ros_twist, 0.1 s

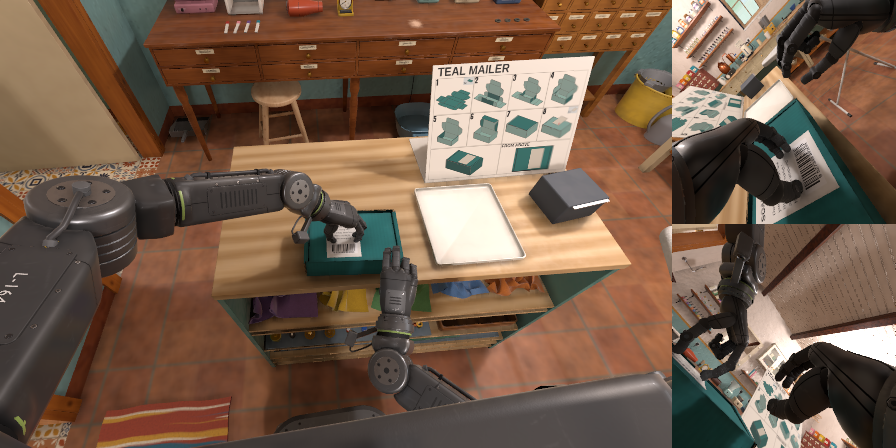R 406 -163 955, 86 -32 -39, 41 -1 91, 21, tips 13 22 104, 20 56 105, 5 56 105, -8 34 56, -18 33 50. L 497 -82 909, 0 -3 -100, -3 100 -3, 37, tips 12 -16 104, 20 -65 105, 6 -65 105, -8 -34 55, -17 -33 50. Base. Head -8 55. Camera 123 -10 1510, 57 -8 -82, -14 -99 0

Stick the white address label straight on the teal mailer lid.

right_twist: {linear: {x: -0.003, y: -0.110, z: 0.028}, angular: {x: 0.00, y: 0.01, z: 0.14}}
right_gripper: {position: 0.022}
right_thumb: {thumb_x: 0.000, thumb_y: 0.000, thumb_z: 0.000}
right_index: {index_x: 0.000, index_y: 0.000, index_z: 0.000}
right_middle: {middle_x: 0.000, middle_y: 0.000, middle_z: 0.000}
right_ring: {ring_x: 0.000, ring_y: 0.000, ring_z: 0.000}
right_little: {little_x: 0.000, little_y: 0.000, little_z: 0.000}
left_twist: {linear: {x: -0.046, y: 0.004, z: 0.020}, angular: {x: 0.00, y: 0.00, z: 0.00}}
left_gripper: {position: 0.041}
left_thumb: {thumb_x: 0.000, thumb_y: 0.000, thumb_z: 0.000}
left_index: {index_x: 0.000, index_y: 0.000, index_z: 0.000}
left_middle: {middle_x: 0.000, middle_y: 0.000, middle_z: 0.000}
left_ring: {ring_x: 0.000, ring_y: 0.000, ring_z: 0.000}
left_little: {little_x: 0.000, little_y: 0.000, little_z: 0.000}
cmd_vel: {linear: {x: 0.000, y: 0.000}, angular: {z: 0.00}}
head: {pan: 0.00, tilt: 0.00}
